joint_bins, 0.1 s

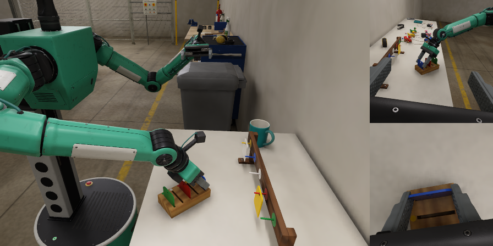R joints 97 68 -116 93 -73 36 -24, 663 -404 56, 46 39 -80, 64 -77 -1, 54. L joints 49 21 -16 93 -71 77 -48, 632 83 323, -1 -100 -7, -100 1 -6, 110. Torso joints 624. Camera 665 -963 550, -7 88 -47, 100 8 0

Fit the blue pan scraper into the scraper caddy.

127 128 128 127 128 127 128 112 128 128 128 128 128 128 128 255 128
